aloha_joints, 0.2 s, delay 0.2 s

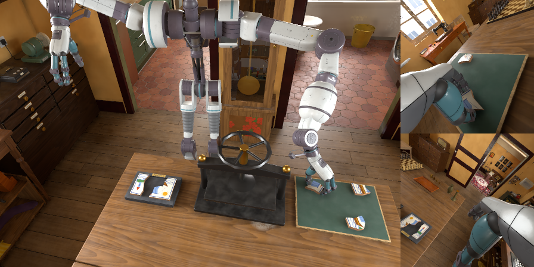R joints 12 115 17 118 98 -61 38, 561 -408 580, 0 0 -100, 100 0 0, 119, tips 21 -14 152, 30 130 154, 6 130 155. L joints 97 71 -123 93 37 -52 106, 631 625 31, 1 1 -100, -63 -78 -2, 49, tips 22 -23 153, 30 -92 155, 6 -92 154. Torso joints 546. Base. Camera 1468 242 1098, -73 -13 -67, -12 99 -6
[1.693, 1.236, -2.151, 1.617, 0.651, -0.912, 1.847, 0.41, 0.022, -0.023, 0.153, 0.030, -0.092, 0.155, 0.006, -0.092, 0.154, 0.211, 2.006, 0.292, 2.066, 1.716, -1.068, 0.659, 1.00, 0.021, -0.014, 0.152, 0.030, 0.130, 0.154, 0.006, 0.130, 0.155, 0.546, 0.000, 0.000, 0.000]

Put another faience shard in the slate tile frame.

[1.711, 1.261, -2.140, 1.657, 0.652, -0.936, 1.825, 0.28, 0.023, -0.033, 0.151, 0.030, -0.085, 0.154, 0.006, -0.089, 0.153, 0.213, 2.005, 0.292, 2.067, 1.715, -1.069, 0.659, 1.00, 0.021, -0.014, 0.152, 0.030, 0.130, 0.154, 0.006, 0.130, 0.155, 0.546, 0.000, 0.000, 0.000]
